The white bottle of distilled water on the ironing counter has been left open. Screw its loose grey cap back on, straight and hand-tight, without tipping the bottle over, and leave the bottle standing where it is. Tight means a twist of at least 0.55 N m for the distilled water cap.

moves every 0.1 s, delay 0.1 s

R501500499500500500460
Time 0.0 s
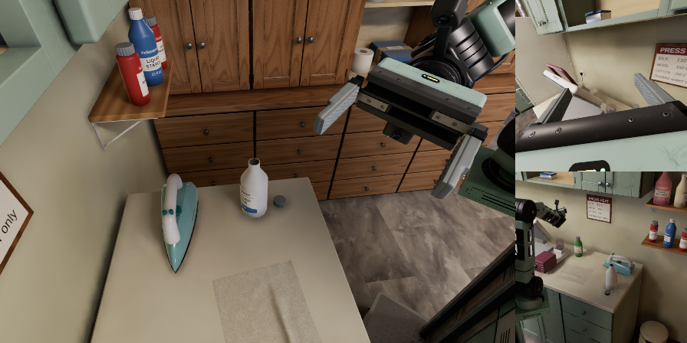C543 R526544299437507422422489562110e635500366

R499505504504500501500
R496513511509500502500
R492525521516499504500
R490536528523497506500
R489546537529495508500
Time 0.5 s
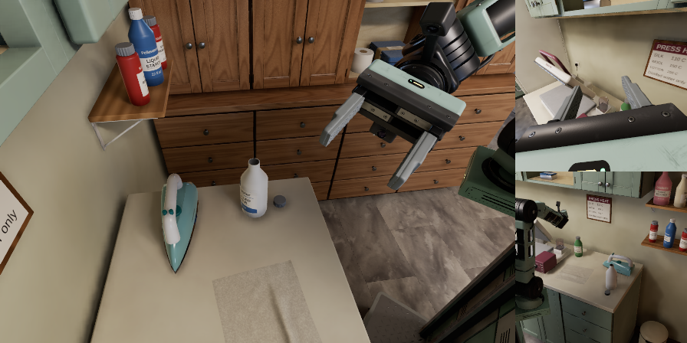C543 R524553306438519424422473557070e633501367

R489552544532494508500
R491555547533492508500
R493555548533491507500
R495555550532489506500
R497554551531487505500
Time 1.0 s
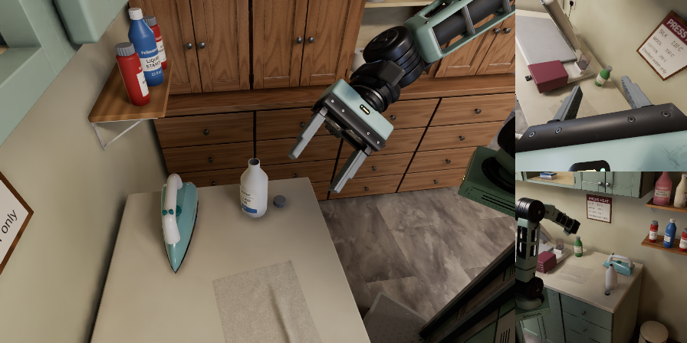C543 R519580329443550435423439520070e623503368

R498553551531486504500
R500552551530485504500
R502551552529484503500
R504551553528482502500e473512501
R506551554528481500500
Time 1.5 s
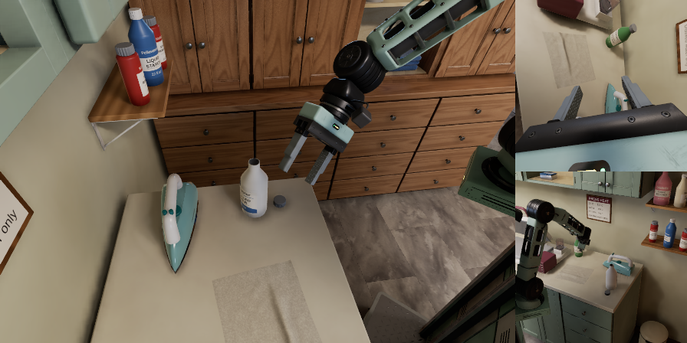C543 R519606356454575453430437467070e610508370

R507550553527480499500
R508548554527479498500
R509549556527478497500
R509548553525476496500
R509548553524474495500
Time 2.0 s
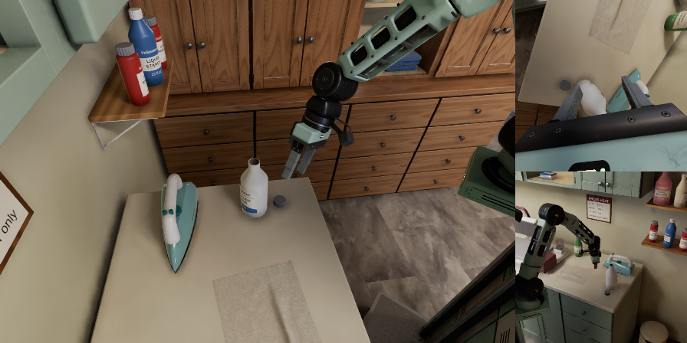C543 R522631383470593477451465420070e595516373

R507551550522471496500
R504554545521467497500
R499554534516466498500e466534518
R495552521512466499500
R493544510508471501500
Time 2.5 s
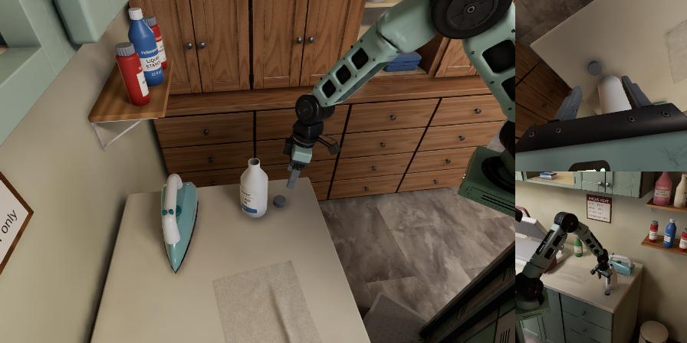C543 R522658403482598495502495400070e578532381

R494533503505478502500
R497518500503487501500
R499507499501494500500
hold
hold
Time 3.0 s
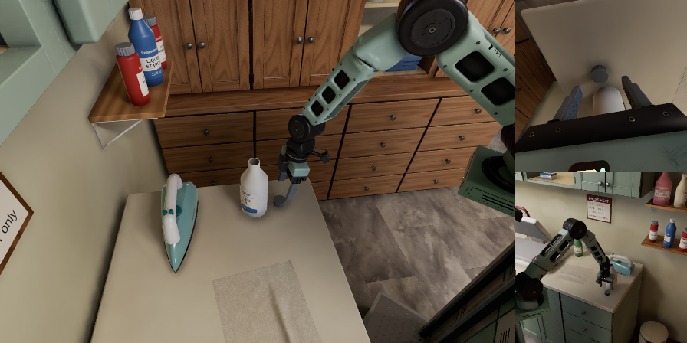C543 R520667404482598495524500403070e574539386

hold
hold
R501498498
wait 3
R499506501
R496515502
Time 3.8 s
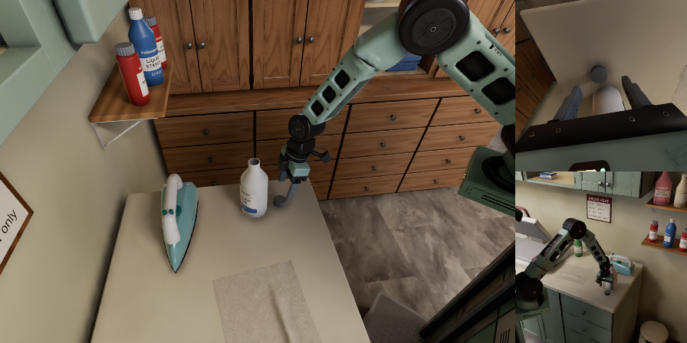C543 R520668404482598495524500403070e574539386

R494525502
R494529500
R496527499
R496521498500500501460
R498514499500500501460
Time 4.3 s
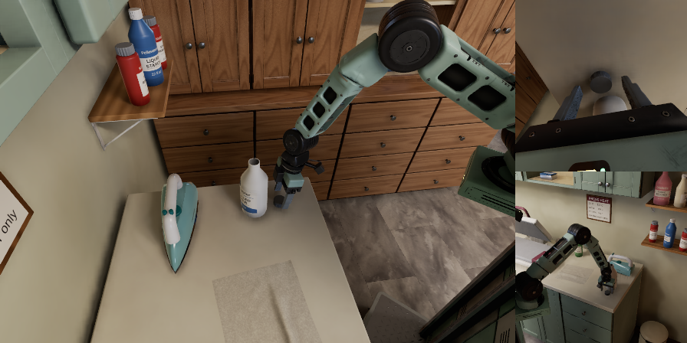C543 R518681404482598495524500403070e568549390

R499509499500500500460
hold
R500500499500500500460
R501499500500500501490
R501499500500500500490
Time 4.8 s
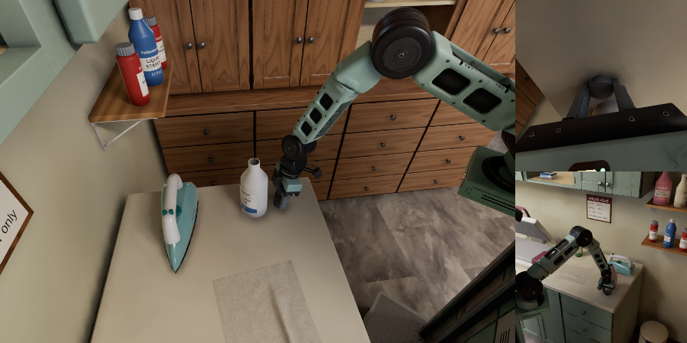C543 R517683404482598495524499403039e567551391

R501499499501500500490
hold
hold
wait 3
R501488500
R502475500
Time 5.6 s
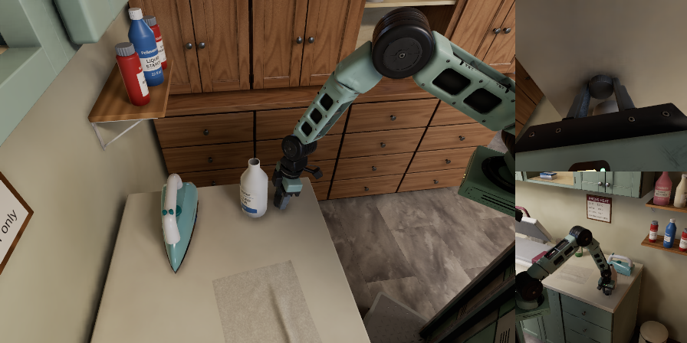C543 R517683404482598496524500403039e568551390

R503459500500497500500
R504451499500492500500e519466489
R503447498500479500500e523466496
R502448497500466500500e524471504
R502451498500459500500e523476510
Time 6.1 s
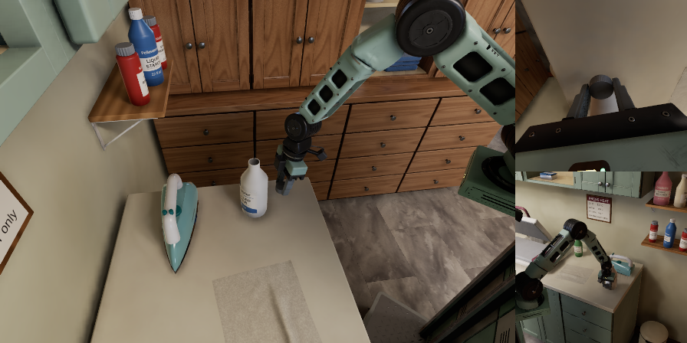C543 R518662404483598492542500409039e577535388

R500453496500457500500
R498455496500457499500
R496456495500458499500
R492457494500458500500
R487459492500458500500
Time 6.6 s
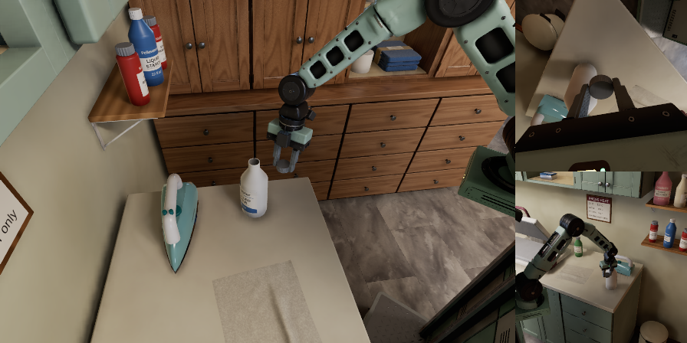C543 R517639402493598483592500461039e585528392

R480464490500457500500
R474471487499458500500e485515500
R472482486499462500500
R472491486500467500500
R478497489500474500500
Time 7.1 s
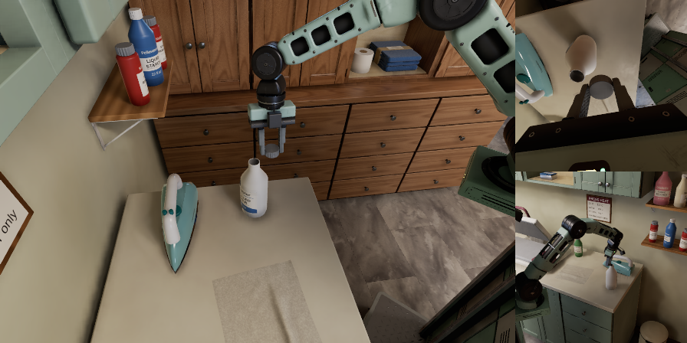C543 R506625397506598482595500530039e578535393

R484500493500482500500
R492500496500490501500
hold
hold
hold
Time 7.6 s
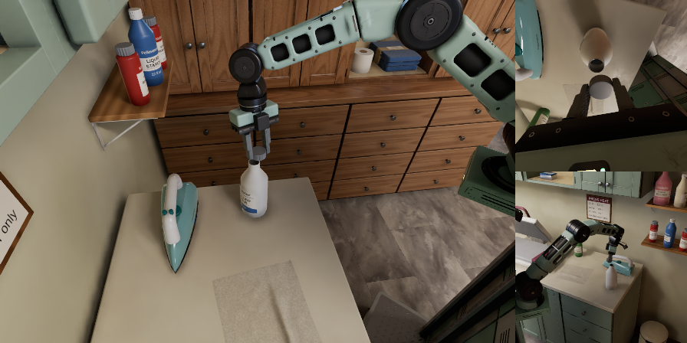C543 R500625395509598484586500551039e575540393

R498502503
R496504507
R494509509
R494512508
R496514505
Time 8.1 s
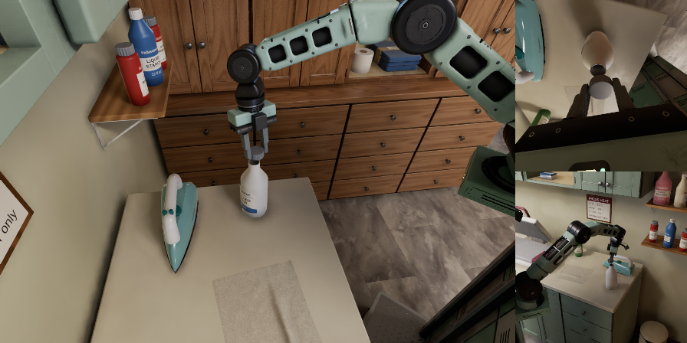C543 R498627398510598483586500551039e572545394

R499512502
R500511500
R501510499
R501510499
R501510499
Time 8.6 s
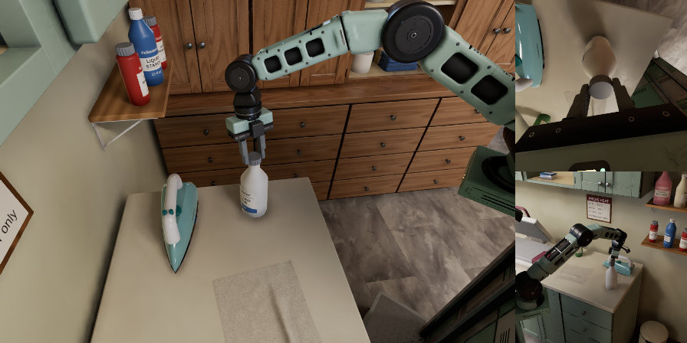C543 R497634399509598484586500551039e571547395

R501509500
R501507500
R501505499
R501505499500500500500
hold
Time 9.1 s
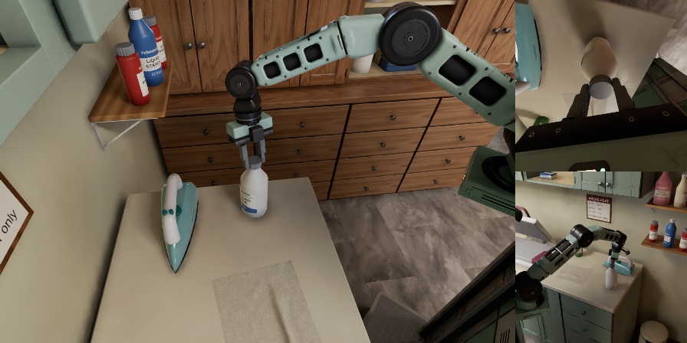C543 R497636399510598484586500551039e570549395

hold
R501504500500512500500
R501504500500525500500
R501504500500540500500
R501505499500550500500
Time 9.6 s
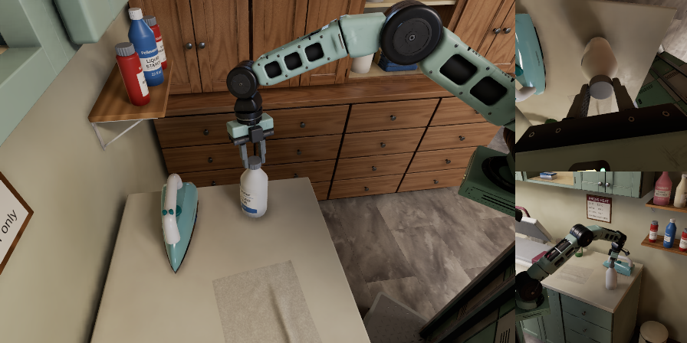C543 R497636399506598482595500531039e571546395

R501505499500557500500e508482487
R501505499500560500500e508482481
R501505499500561500500e506483477
R501506499500561500500e505485474
R501506500500561500500e503489470
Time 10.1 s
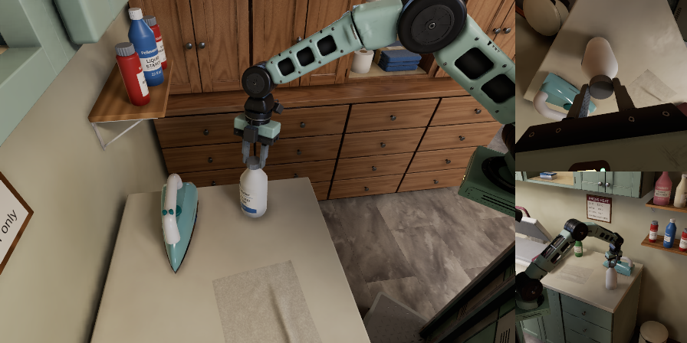C543 R496636399489598485579500438039e575537385

R502506500500561500500e500494465
R502506500500562500500
R502507499500562500500
R502507499501562500500
R502507499500562499500
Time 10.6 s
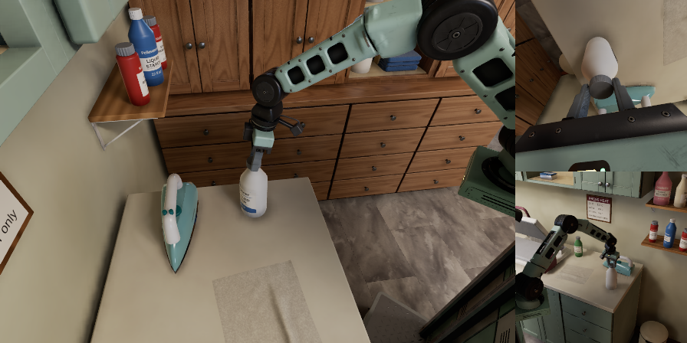C543 R496637399481598502486499401039e575536367

R502507499500561499500
R502508499500561499500
R502508499500562500500e485532467
R502508499500561499500e484536473
R502508499500560499500
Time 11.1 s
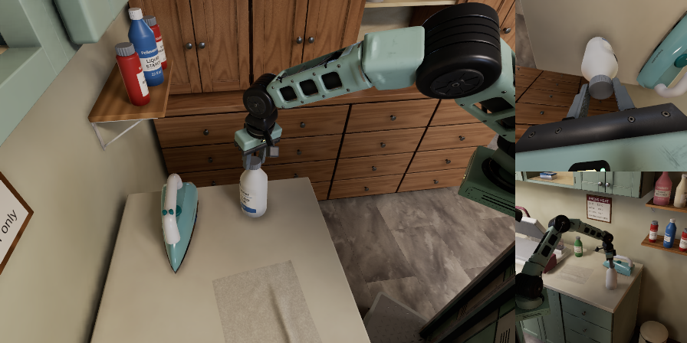C543 R496637399492598517407499462039e570548351

R502508499500557500500
R502508499500550500500
R502509498500542500500
R502509498500533500500
R502509498499525500500
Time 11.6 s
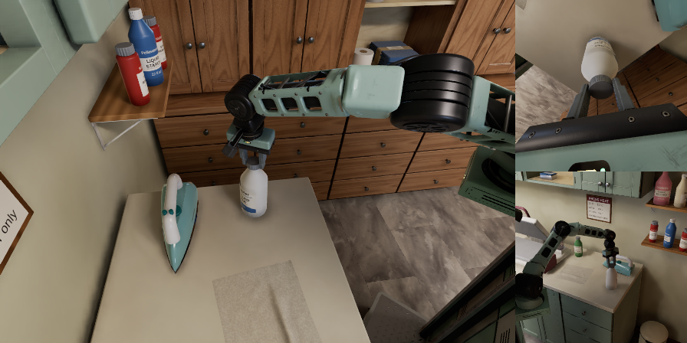C543 R497637399508598518411499545039e564558350

R501509498499514499500
hold
hold
hold
R501504498
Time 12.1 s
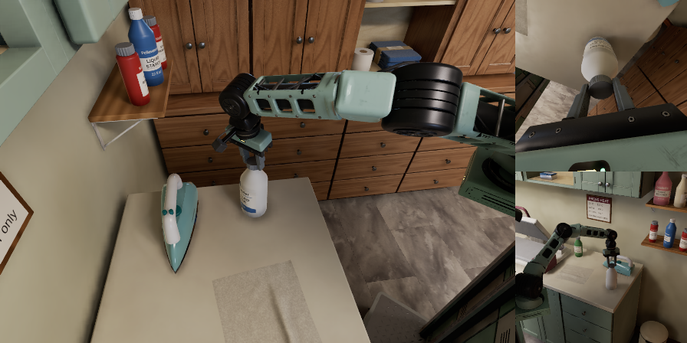C543 R497637399511598516420499559039e563560351

R501500498499500500510
R501500498500500500509
hold
R501499499
R501497500499500500500
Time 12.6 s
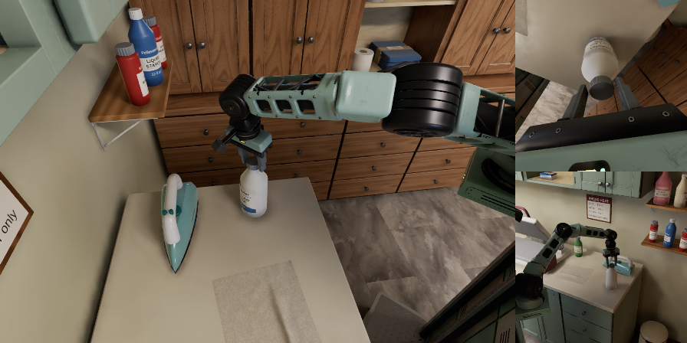C543 R497637399511598516420499559049e564560350

R501493500496500503500
R501489500492500506500
R502487500489500508500
R501489499489500508500e507482510
R501493498493500506500
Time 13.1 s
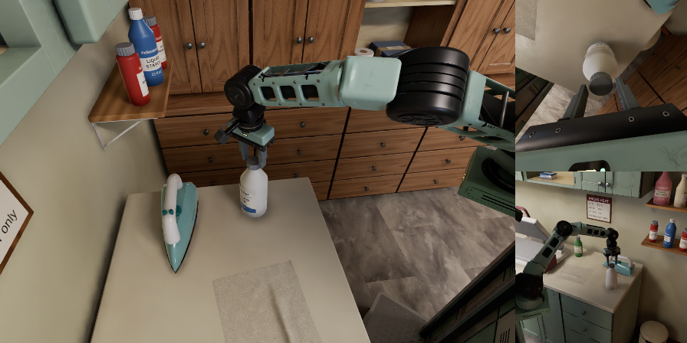C543 R497633399503600505420500559048e566552354

hold
hold
R500499499500500500476
hold
hold
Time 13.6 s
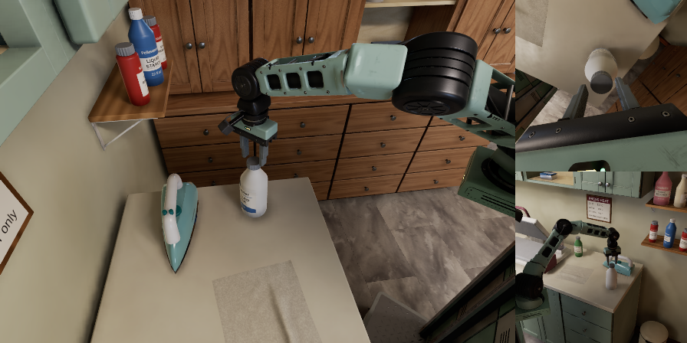C543 R497632399500600500420499559048e567551355

hold
hold
hold
R501500499
R501503499
R502507499
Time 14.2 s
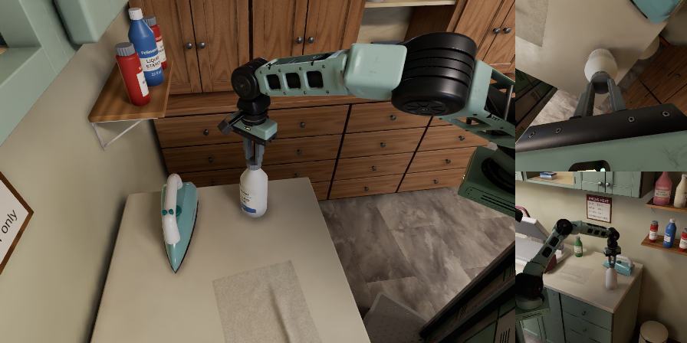C543 R497633399500600500420499559024e567552354

R502511500
R502514500
R502518500
R502521500
R502522500
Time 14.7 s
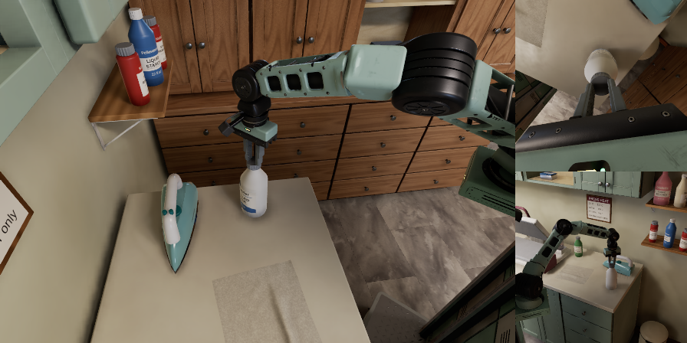C543 R497633399499600500420499559024e566552355

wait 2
R502525500500504499500
R502528499500508499500
R502529499500512499500
R502529499500515499500
R502529499500517499500
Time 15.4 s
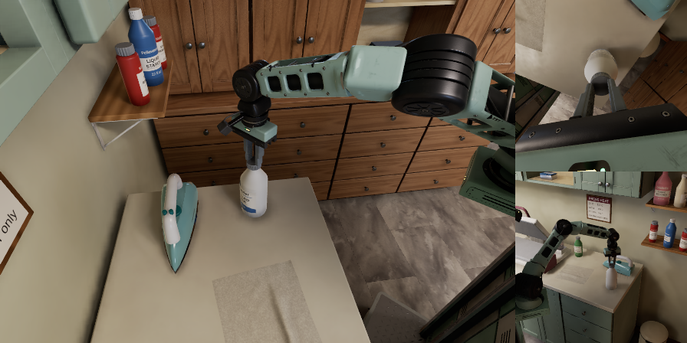C543 R497633399499600500426499568024e566552354

R502529499500517499500
R502529499500515499500
R502529499500512499500
R502529499500510499500
R502529499500508499500
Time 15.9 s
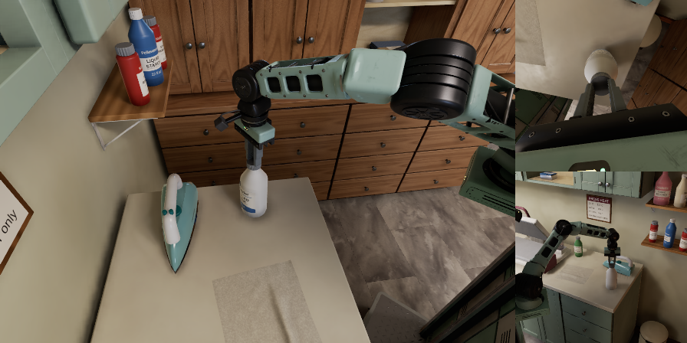C543 R496633399499600500443499582024e566553354

R503529499500506499500
hold
hold
R502521499
R502513499e497508496
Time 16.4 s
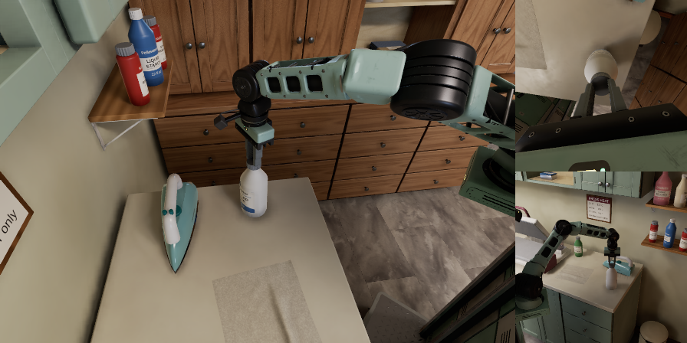C543 R496633399499600500446499584024e566553354

R502506499
R502498499
R502489499
R502478499500501501540
R501470499502501509540
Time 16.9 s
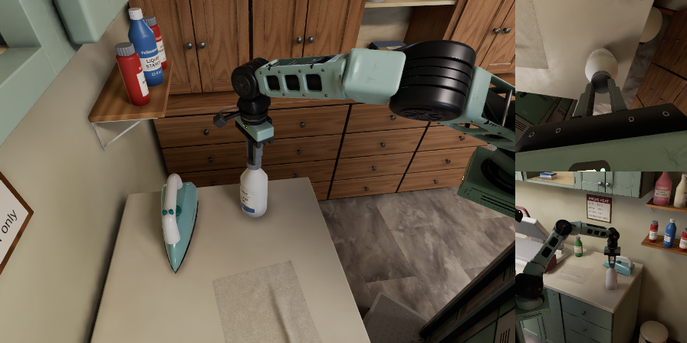C543 R497629399499600500448500585024e567552353

R500468499503500517540
R502468498504500522540
R503471499505500524540e534460481
R505472499505500525540
R506474499505500524540
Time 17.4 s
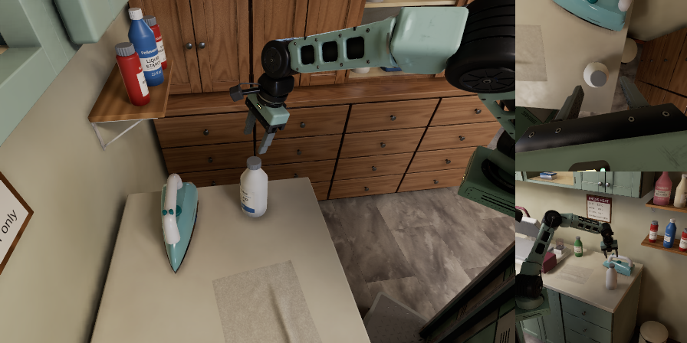C543 R497615398464593506452476584082e582532345

R508478499504500521528
R508484498504500516500
R505490499502501510500
R502496498
hold
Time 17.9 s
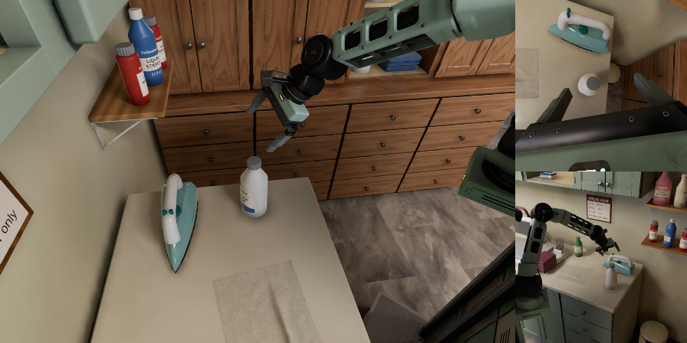C543 R500608398443582510460462583110e595520347

hold
hold
hold
hold
R501500500
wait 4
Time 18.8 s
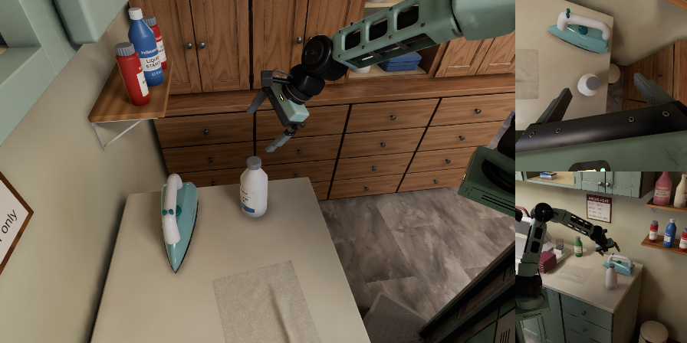C543 R500608398443582510460462583110e594521347

hold
hold
hold
hold
hold
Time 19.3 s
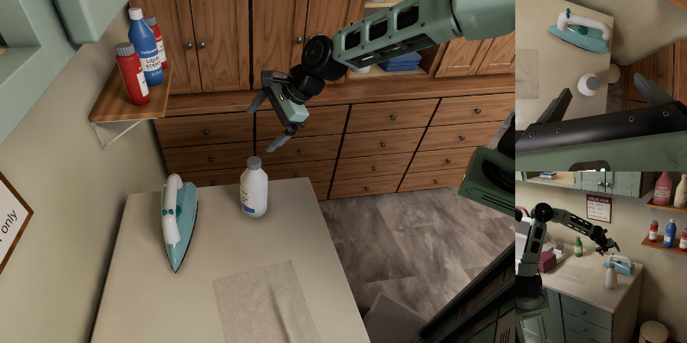C543 R500608398443582510460462583110e594521347

hold
hold
hold
hold
hold
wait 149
done
